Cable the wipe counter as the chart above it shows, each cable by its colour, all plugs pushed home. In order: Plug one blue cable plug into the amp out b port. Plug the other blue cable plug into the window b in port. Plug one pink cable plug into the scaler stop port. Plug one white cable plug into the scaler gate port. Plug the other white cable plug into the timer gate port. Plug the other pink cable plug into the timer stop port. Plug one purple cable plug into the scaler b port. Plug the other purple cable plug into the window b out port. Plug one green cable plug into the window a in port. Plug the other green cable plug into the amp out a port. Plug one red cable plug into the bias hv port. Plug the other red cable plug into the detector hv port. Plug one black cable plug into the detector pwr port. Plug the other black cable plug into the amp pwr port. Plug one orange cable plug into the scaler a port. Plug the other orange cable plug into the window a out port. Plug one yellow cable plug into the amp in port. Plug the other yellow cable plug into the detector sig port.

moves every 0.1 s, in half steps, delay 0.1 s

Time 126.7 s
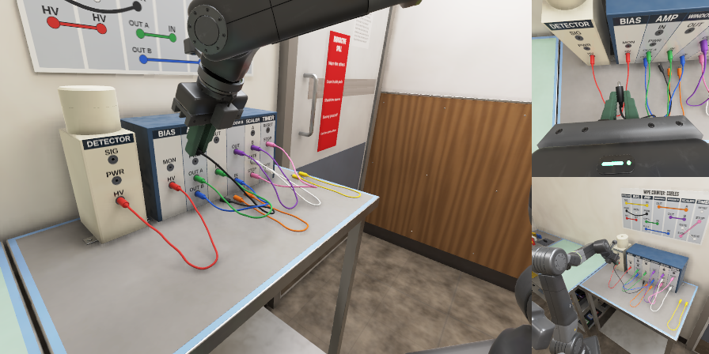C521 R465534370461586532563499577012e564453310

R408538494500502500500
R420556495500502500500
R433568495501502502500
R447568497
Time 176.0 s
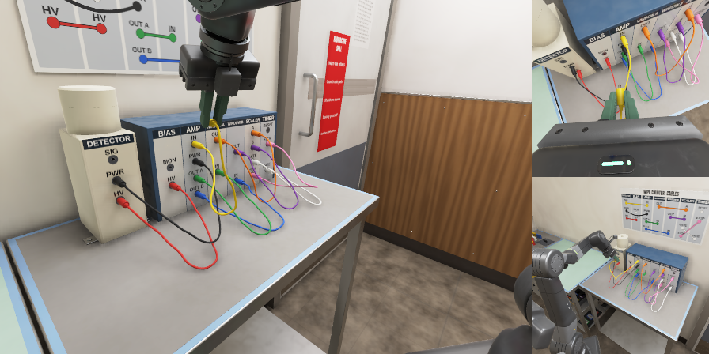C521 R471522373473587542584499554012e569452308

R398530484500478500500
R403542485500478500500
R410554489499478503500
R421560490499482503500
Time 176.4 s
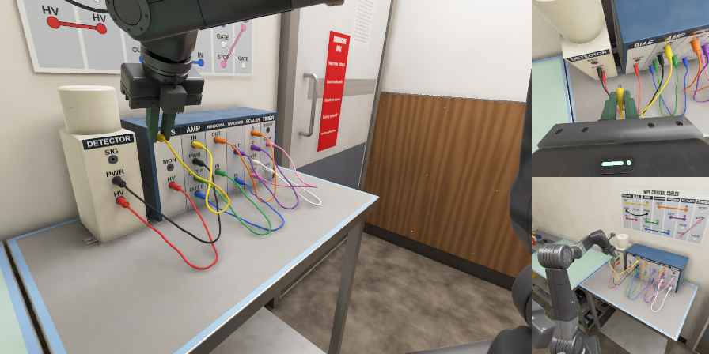C521 R449531370467587537573499568012e552457311

R435560490501484502500
R458544492501490502500
R480522496501496502500
R495508498500498500500
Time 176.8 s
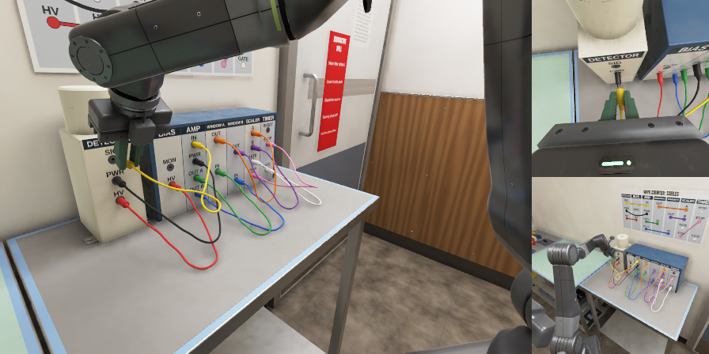C521 R436542368463586534567499575012e539463313

R499502498
hold
R502500499
hold
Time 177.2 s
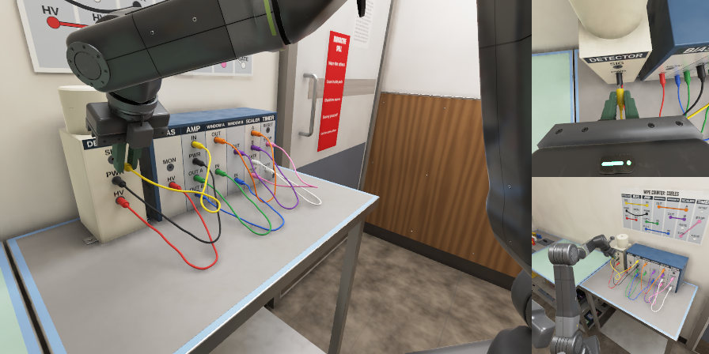C521 R435543368463586534566499575012e537464314

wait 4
R504498498
hold
hold
R504498498
hold
R502496499501498502500
R491496509503498505500
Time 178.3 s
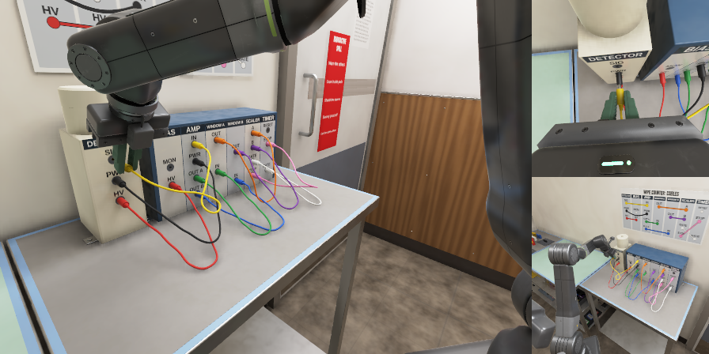C521 R435543368463586534566499575012e537464314

R480496519504500509500
R477498520506500508500
R482498518
R485496514502500504500
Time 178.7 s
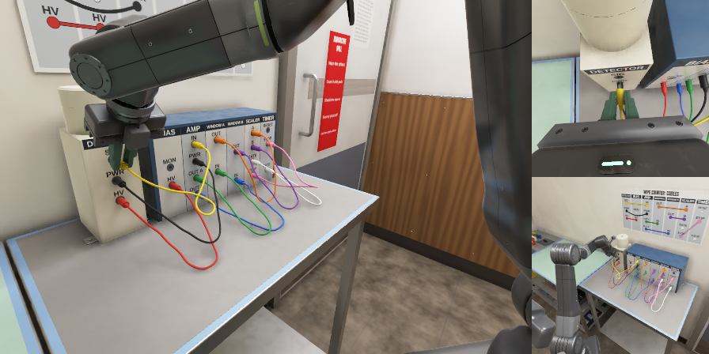C521 R431543372458583536565500576012e536465315

R486496512502500504500
R486498512
R487498513504500503500
R487500513
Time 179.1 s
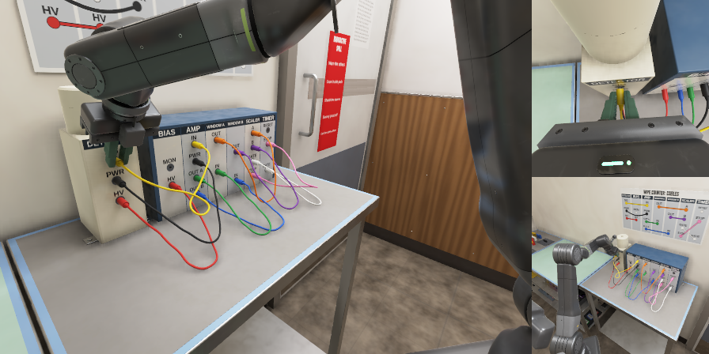C521 R428543375457582537565500576012e533467316

R488498512
hold
R491500509
R499500503502500504500
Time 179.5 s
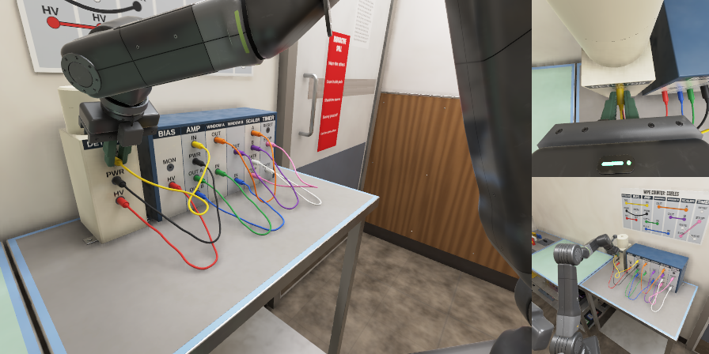C521 R427543375458583537565500576012e531468317

R506500495501500502500
R508500494500500500500
hold
hold
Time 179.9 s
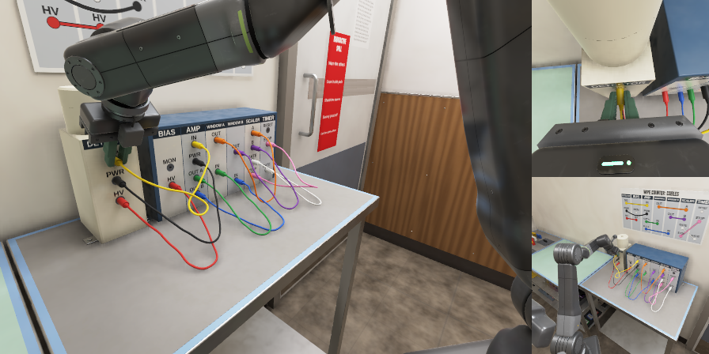C521 R427543375457582537565500576012e532467317

R507500496499500498515
hold
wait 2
R507498496
hold
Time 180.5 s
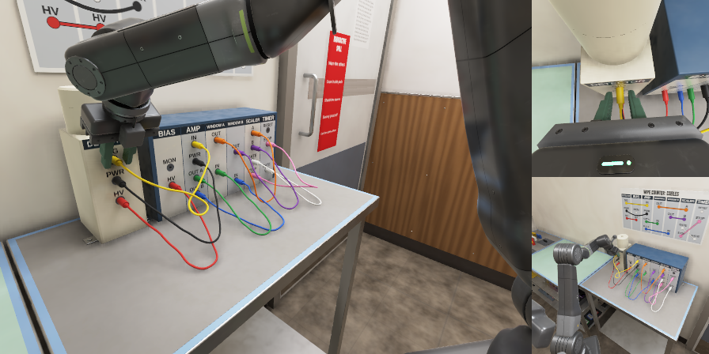C521 R428543375457583537565500576027e533467316

R509486496
R519468488
R539448489501500502511
R560436504
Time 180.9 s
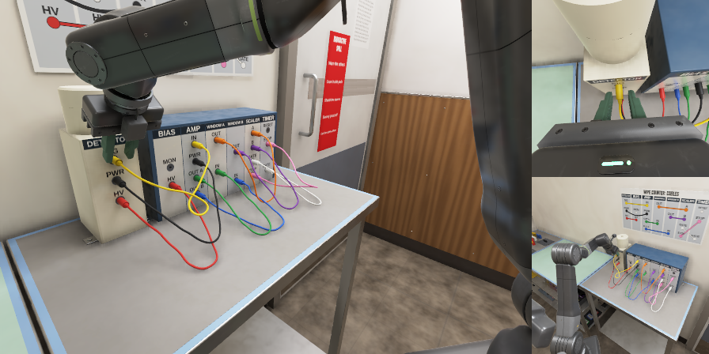C521 R430538374457583537565500576027e535465316

R577436520504500503524
R585446527504500504500
R591458531504500504537
R595470533504502503500
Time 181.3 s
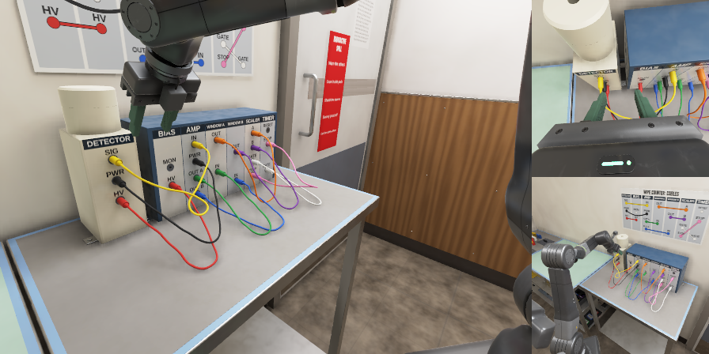C521 R447526378455580539565500576061e551457314

R597478534502502504514
R597484534504500504500
R597490534504500504514
R599494533504500504500
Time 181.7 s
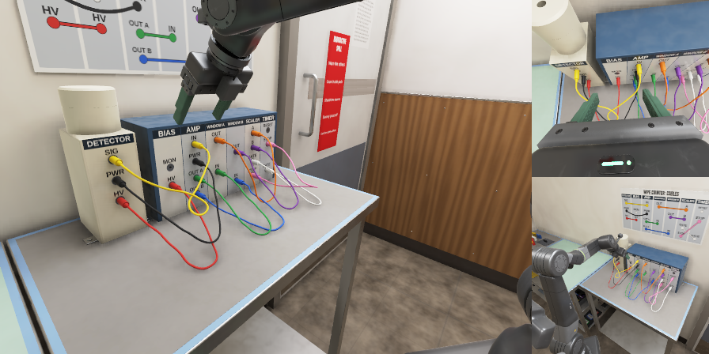C521 R469522386452578541565500576089e567452311

R596494533504500504512
R591496531504500504500
R571498525504502503503
R543498514
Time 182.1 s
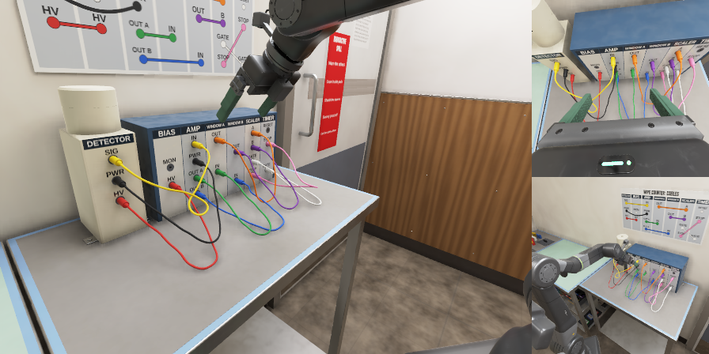C521 R489521393449574543565500576109e581450307

R521500505
R510500502
R504500500500500500500
R502498499
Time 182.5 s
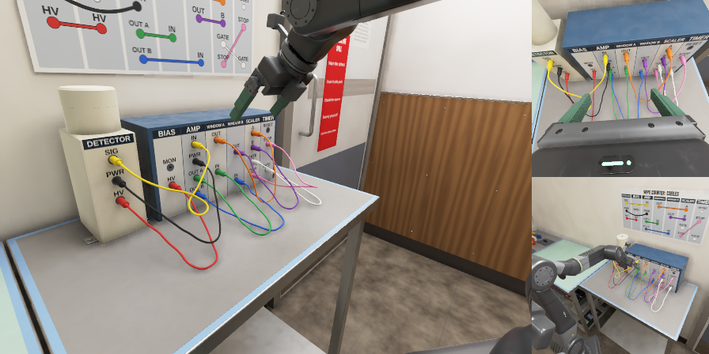C521 R494521395449574544565500576109e584450306

hold
hold
hold
hold
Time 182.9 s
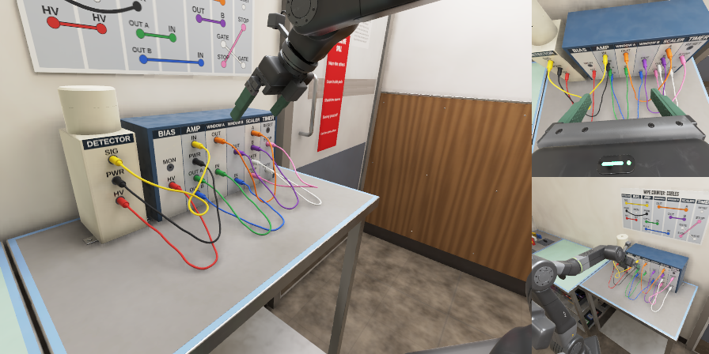C521 R494521395449574544565500576109e584450305

hold
R499500498
hold
R499500498
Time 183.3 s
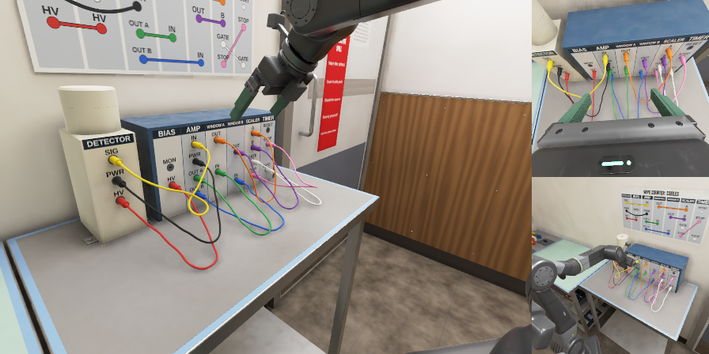C521 R494521395449574544565500576109e584450306

hold
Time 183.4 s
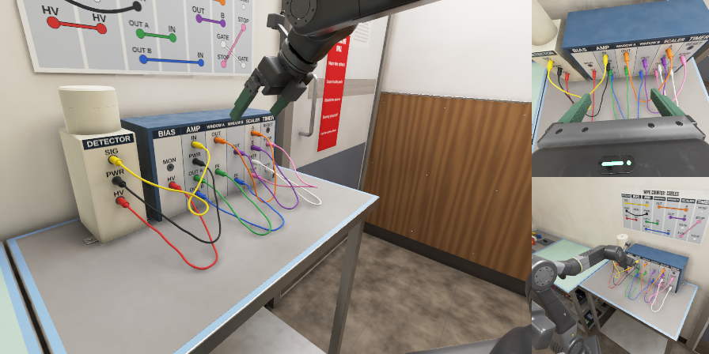C521 R493521395449574544565500576109e584450306

hold
hold
hold
hold
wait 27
done
